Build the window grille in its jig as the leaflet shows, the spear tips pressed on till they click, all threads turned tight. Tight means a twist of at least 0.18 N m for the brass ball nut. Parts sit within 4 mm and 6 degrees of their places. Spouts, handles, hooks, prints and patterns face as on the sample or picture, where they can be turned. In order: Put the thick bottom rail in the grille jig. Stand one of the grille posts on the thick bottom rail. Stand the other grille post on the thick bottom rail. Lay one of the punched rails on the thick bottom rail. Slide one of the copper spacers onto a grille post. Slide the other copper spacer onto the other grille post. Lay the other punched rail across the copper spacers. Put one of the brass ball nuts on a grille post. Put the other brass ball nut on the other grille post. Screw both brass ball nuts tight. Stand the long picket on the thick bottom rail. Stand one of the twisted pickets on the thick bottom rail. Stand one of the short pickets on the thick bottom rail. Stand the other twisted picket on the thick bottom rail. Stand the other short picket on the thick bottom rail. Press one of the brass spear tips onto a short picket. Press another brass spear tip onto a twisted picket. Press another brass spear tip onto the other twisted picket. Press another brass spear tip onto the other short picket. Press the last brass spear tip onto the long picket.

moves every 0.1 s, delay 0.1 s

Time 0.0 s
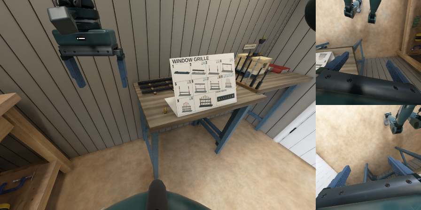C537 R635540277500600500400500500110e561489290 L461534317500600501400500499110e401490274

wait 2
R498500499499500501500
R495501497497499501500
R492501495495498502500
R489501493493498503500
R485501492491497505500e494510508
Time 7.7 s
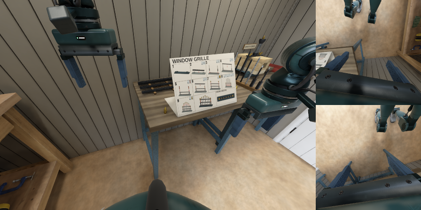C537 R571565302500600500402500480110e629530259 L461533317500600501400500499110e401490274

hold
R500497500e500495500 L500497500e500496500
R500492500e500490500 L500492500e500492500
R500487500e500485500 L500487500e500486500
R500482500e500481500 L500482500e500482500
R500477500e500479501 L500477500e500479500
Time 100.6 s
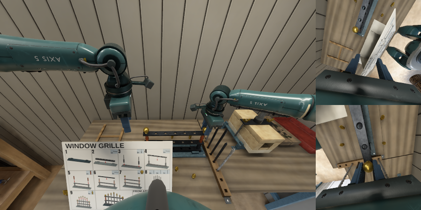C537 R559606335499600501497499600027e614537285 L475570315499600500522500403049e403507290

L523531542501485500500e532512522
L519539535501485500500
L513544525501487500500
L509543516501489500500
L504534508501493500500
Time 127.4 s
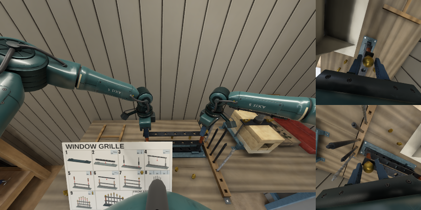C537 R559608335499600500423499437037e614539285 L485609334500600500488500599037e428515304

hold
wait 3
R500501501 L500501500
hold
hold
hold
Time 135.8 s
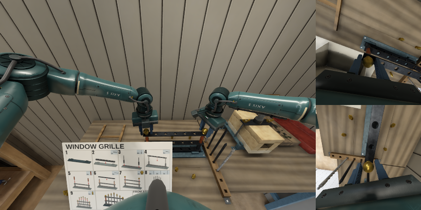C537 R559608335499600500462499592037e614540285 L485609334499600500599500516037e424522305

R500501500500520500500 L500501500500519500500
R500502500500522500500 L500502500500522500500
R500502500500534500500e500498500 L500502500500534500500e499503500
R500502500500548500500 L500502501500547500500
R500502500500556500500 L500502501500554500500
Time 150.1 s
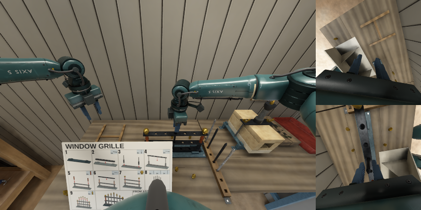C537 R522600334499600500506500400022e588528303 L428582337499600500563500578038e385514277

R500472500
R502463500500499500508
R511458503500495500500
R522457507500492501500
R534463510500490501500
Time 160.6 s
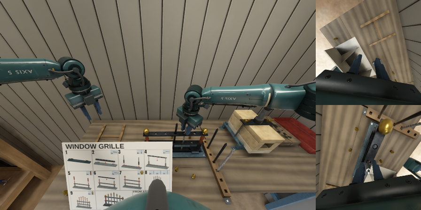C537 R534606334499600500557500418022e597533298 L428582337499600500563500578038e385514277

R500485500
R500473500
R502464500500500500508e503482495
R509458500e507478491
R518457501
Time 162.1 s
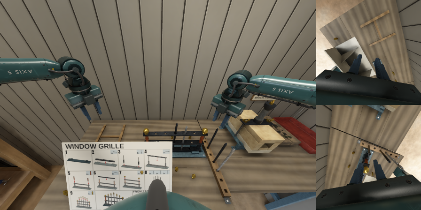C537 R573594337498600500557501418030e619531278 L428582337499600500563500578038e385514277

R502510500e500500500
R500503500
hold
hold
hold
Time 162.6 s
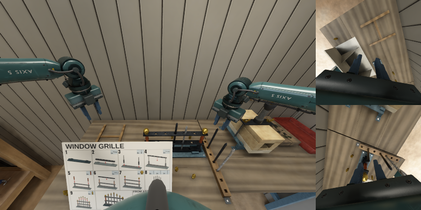C537 R576599337499600500557501418030e620532277 L428582337499600500563500578038e385514277

R499505500
R499512500500500501500
R500520500
R500523500
R500520500
R500514500
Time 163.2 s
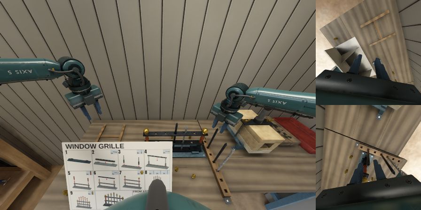C537 R575606337498600500557502418030e620535278 L428582337499600500563500578038e385514277

R500507500
hold
hold
R500500500500500500470
hold
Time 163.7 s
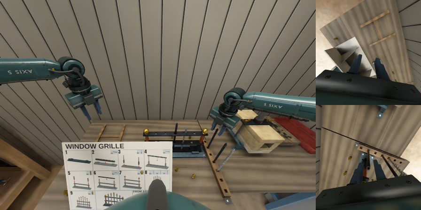C537 R575610337498600500557502418030e619536279 L428582337499600500563500578038e385514277

hold
hold
hold
hold
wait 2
R500493500
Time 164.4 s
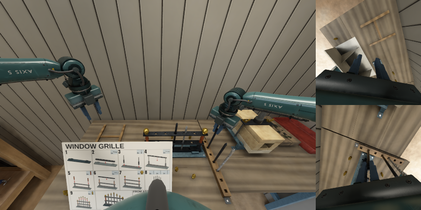C537 R575610337498600500557502418009e619536279 L428582337499600500563500578038e385514277

R500484500
R500471500
R500460501
R499451501e501481495
R499447501
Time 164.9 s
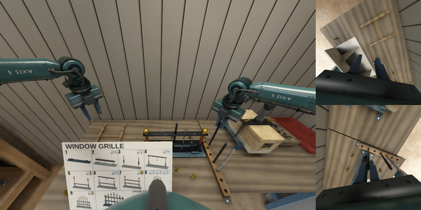C537 R575596337498600501557502418009e620533277 L428582337499600500563500578038e385514277

R499444501
R497444502
R494445502500500499500
R489446500
R480450497
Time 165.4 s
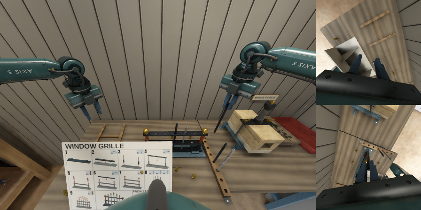C537 R574567338499600500557501418009e618523277 L428582337499600500563500578038e385514277

R471457493e485477508
R460472487e484480509
R454487483e484485510
R456504482
R463514484
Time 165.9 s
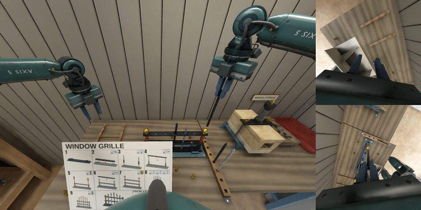C537 R555552332499600501557501418009e610513282 L428582337499600500563500578038e385514277

R477519489
R489516495
R497510499
hold
hold
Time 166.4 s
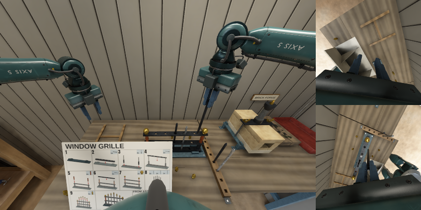C537 R546559328499600500557501418009e607513285 L428582337499600500563500578038e385514277

hold
hold
R501504506
R501508513
R500514516
R500517514
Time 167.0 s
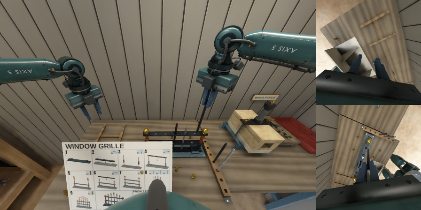C537 R547562332498600500557501418009e607514286 L428582337499600500563500578038e385514277

R500515508
R500510502
R500509500
R500509500
R500506500
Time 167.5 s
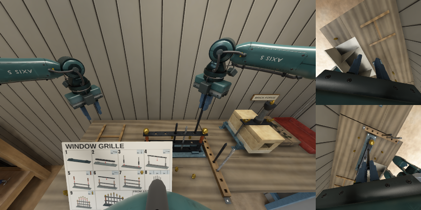C537 R547568335498600500557501418009e606517288 L428582337499600500563500578038e385514277

hold
hold
hold
R500506500
R500513500
R500523500
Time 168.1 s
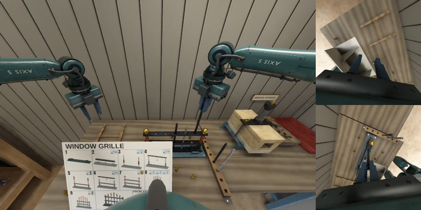C537 R547571335499600500557501418009e606518288 L428582337499600500563500578038e385514277

R500530500500501500500
R500534499e502511502
R500535499e500510503
R500535500
R500535500
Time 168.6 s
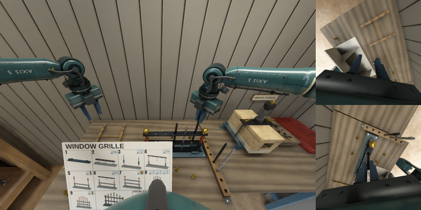C537 R547588334499600500556501417009e607524290 L428582337499600500563500578038e385514277

R501536500
R500534500
R500529500
R500523500
R500516500
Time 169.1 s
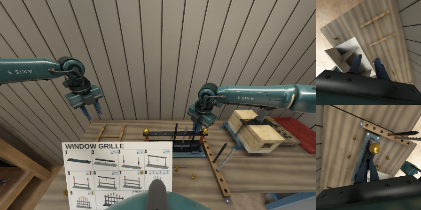C537 R547605334499600500556501417009e606532292 L428582337499600500563500578038e385514277

R500510499
R500504500
hold
hold
R501502500500500500513
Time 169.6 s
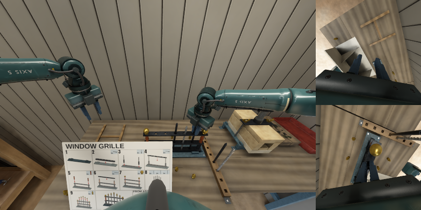C537 R547608335499600500556501417009e606534292 L428582337499600500563500578038e385514277

R501501500
hold
R500499500
hold
hold
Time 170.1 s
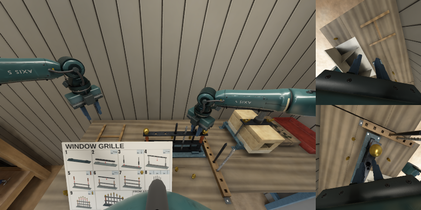C537 R547608334499600500556501417022e606534292 L428582337499600500563500578038e385514277

hold
hold
R500492500
R500483500
R501471498
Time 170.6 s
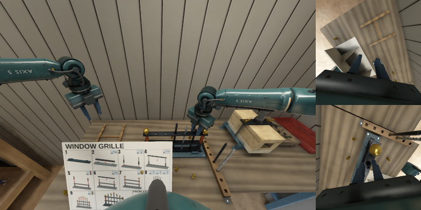C537 R547606334499600500556501417022e606533292 L428582337499600500563500578038e385514277

R503462495500500500508e505480492
R512457486
R522459477
R531468468
R536479463
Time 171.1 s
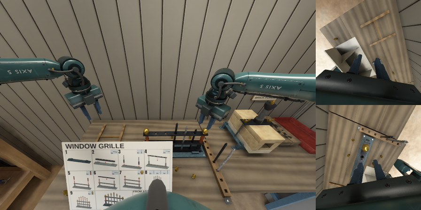C537 R553586327499600501556501417030e612525285 L428582337499600500563500578038e385514277

R539492461
R539504462
R536516467499500500500
R530524474
R519524484
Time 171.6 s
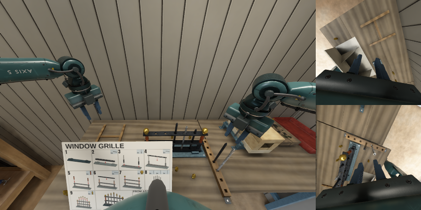C537 R572587309498600501556502417030e628530261 L428582337500600500563500578038e385514277

R508519492
R502510498
hold
hold
R500500500
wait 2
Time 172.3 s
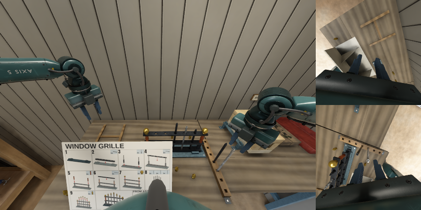C537 R576593306499600500556501417030e631534254 L428582337499600500563500578038e385514277

R500507500
R500515500
R500525500
R499530500500500501500
R500526500
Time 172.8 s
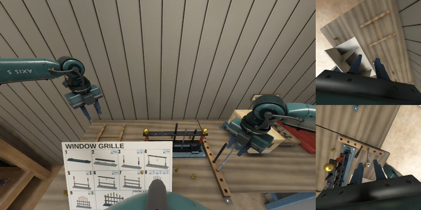C537 R576601306499600500556501417030e631536255 L428582337499600500563500578038e385514277

R500518500
R500509500e499498502
hold
hold
R500500499500500500470
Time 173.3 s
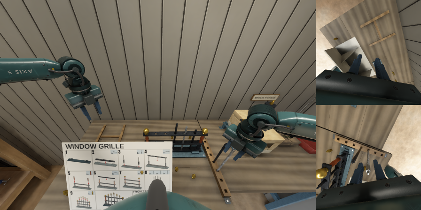C537 R576608306498600500556502417030e631537256 L428582337499600500563500578038e385514277

hold
R500500500
hold
hold
hold
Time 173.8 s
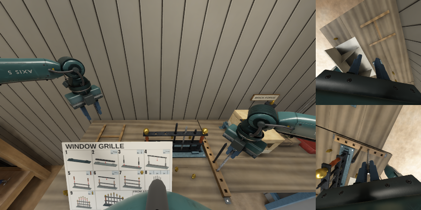C537 R576608306498600500556501417009e631537256 L428582337499600500563500578038e385514277

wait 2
R500493500
R500484500
R500470500
R498460500
R493451501
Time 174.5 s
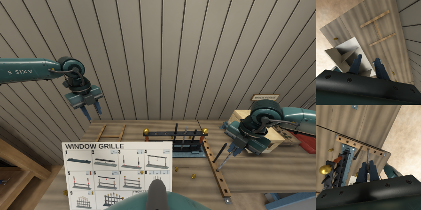C537 R576601306498600501556502417009e631536255 L428582337499600500563500578038e385514277

R486448503
R480448505500499500500e491478518
R475450506e487474523
R470452507e483473527
R466455508e478471530
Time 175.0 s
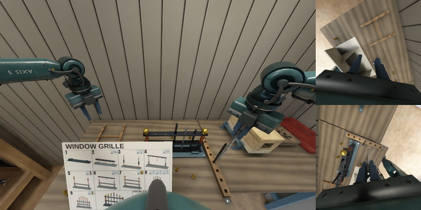C537 R568575307498600501557502418009e628527261 L428582337499600500563500578038e385514277

R462459510e474470531
R459463512500500500500e469470531
R456469514
R453474516
R450480518
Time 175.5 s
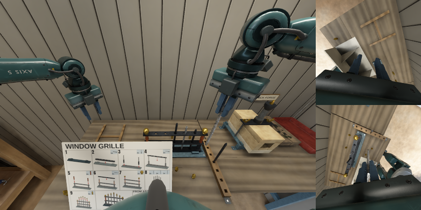C537 R548554313498600500557501418009e613511277 L428582337499600500563500578038e385514277

R449486519501499500500
R448495520
R449503520
R454513519
R462520516e465502517
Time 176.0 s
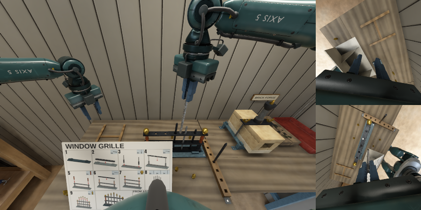C537 R521548323499600500558501419009e589504293 L428582337499600500563500578038e385514277

R476521511
R489517506
R498510502
R501504500
hold
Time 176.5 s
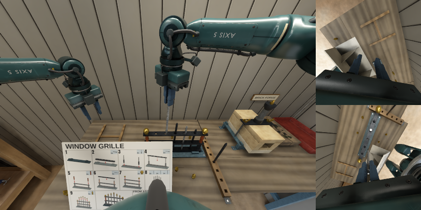C537 R509557327498600500558501418009e579506298 L428582337499600500563500578038e385514277

R500500500
hold
hold
R500503507
R499508513
R499514516
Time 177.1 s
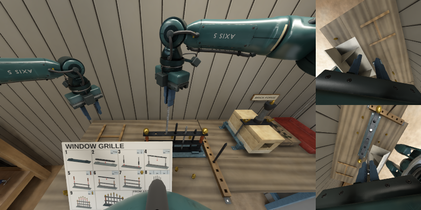C537 R509557329498600500558501418009e579506299 L428582337499600500563500578038e385514277

R499518514
R500515508
R500511502
R500509500500501500500
R500509500
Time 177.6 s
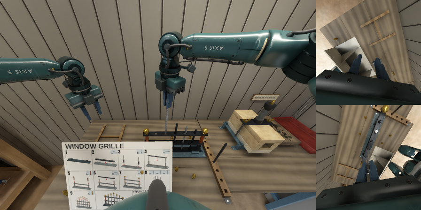C537 R509565334498600500558501418009e577510301 L428582337499600500563500578038e385514277

R500506500
hold
hold
hold
R500506500
R500513500
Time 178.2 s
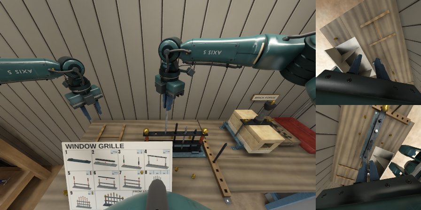C537 R509567334498600500557501418009e577511301 L428582337499600500563500578038e385514277

R501523500
R501529500
R500534500
R500535500
R500536499
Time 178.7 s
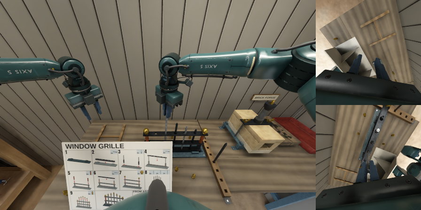C537 R509580334498600500557501418009e578517303 L428582337499600500563500578038e385514277

R500536500
R500535500
R500534500
R500529500
R500523500
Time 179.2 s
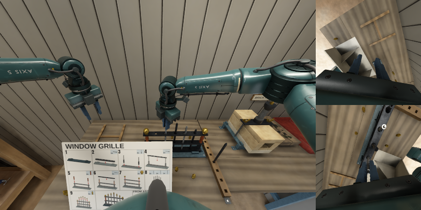C537 R509599334498600500557501418009e577526306 L428582337499600500563500578038e385514277

R500516500
R500510500
R500505500
hold
hold
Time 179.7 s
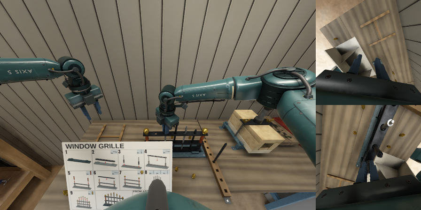C537 R509606334498600500557501418009e576530307 L428582337499600500563500578038e385514277

R500502499500500500513
hold
R500501500
hold
hold
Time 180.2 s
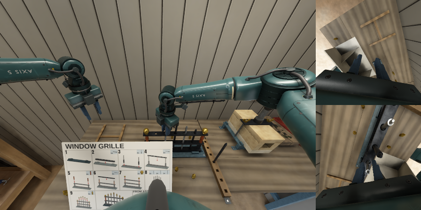C537 R509606334498600500557501418022e576530307 L428582337499600500563500578038e385514277

hold
hold
hold
R500493500e500493499
R500484500
R500472500
